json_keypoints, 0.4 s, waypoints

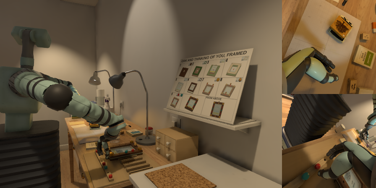R 376 -319 67, 0 0 -100, -34 94 0, 43, tips 12 11 104, 18 67 105, 3 67 105. L 447 241 112, 90 -15 -42, 33 -41 85, 13, tips 10 -16 105, 17 -43 105, 3 -42 105. Base. Camera 198 -1168 445, 41 91 -9, 91 -41 -1
{"right": {"points": [375.7, -319.6, 186.9, 386.5, -349.1, 66.8, 365.1, -289.6, 66.9], "thumb": [12.5, 11.4, 104.4], "index": [17.5, 67.1, 105.1], "middle": [3.1, 67.4, 105.0]}, "left": {"points": [339.2, 258.9, 162.5, 452.2, 234.0, 126.6, 441.2, 247.7, 98.1], "thumb": [10.0, -16.3, 105.0], "index": [17.2, -43.1, 105.5], "middle": [2.7, -41.6, 104.8]}, "base": [0.0, 0.0, 0.000]}

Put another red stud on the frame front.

{"right": {"points": [375.8, -319.5, 178.8, 385.0, -345.3, 58.8, 366.3, -293.2, 58.9], "thumb": [12.5, 16.4, 104.4], "index": [17.5, 62.1, 105.1], "middle": [3.1, 62.4, 105.0]}, "left": {"points": [338.8, 258.8, 162.6, 451.8, 233.9, 126.7, 440.9, 247.5, 98.4], "thumb": [10.0, -16.1, 105.0], "index": [17.2, -42.4, 105.2], "middle": [3.1, -41.0, 104.6]}}
